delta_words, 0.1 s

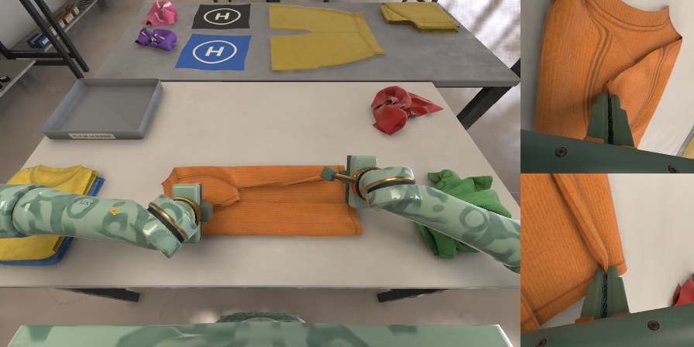R 219 492 324, -1 76 65, 1 -65 76, 3. L -144 489 238, -2 83 56, -1 -56 83, 2. Base. Head 0 56. Camera 513, 0 83 56, 100 0 0

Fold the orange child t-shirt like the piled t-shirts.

R down 1 near 1 tipaway 0 close 1 L down 3 near 1 tipaway 0 close 1 B500500500 E500500
